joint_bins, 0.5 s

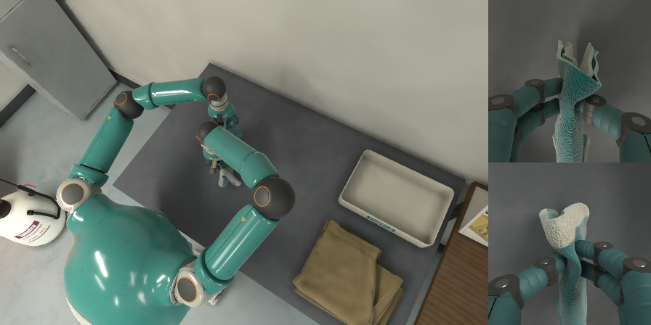R joints 151 52 -108 111 122 -69 -42, 426 -49 166, 0 0 -100, -46 89 0, 4, tips 0 -9 144, 12 11 146, -12 12 146. L joints 119 38 -67 74 -85 101 0, 562 27 165, 0 0 -100, 46 -89 0, 5, tips 0 9 144, 12 -12 145, -12 -13 145. Torso joints 392. Base. Camera 164 -422 1170, 28 28 -92, 53 -84 -10

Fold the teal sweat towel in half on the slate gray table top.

127 143 133 144 124 124 82 0 128 128 128 128 128 128 128 128 128 123 150 132 173 137 129 202 0 128 128 128 128 128 128 128 128 128 129 128 128 128
